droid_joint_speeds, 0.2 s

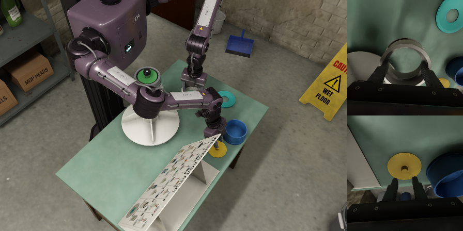R joints 82 10 -112 67 -58 -17 158, 599 -50 761, 34 -6 -94, 17 99 0, 32. L joints 106 28 -119 118 -64 2 -85, 384 95 855, 0 -1 -100, 99 14 0, 73. Torso joints 697. Base. Camera 717 -748 1915, -26 52 -82, 88 48 2

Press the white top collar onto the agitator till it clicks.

[-0.01, -0.01, -0.01, -0.02, 0.01, 0.00, -0.01, 0.71, 0.64, 0.08, 0.30, 0.32, -0.27, 0.60, -0.40, 0.30, 0.005, 0.000, 0.000, 0.00]
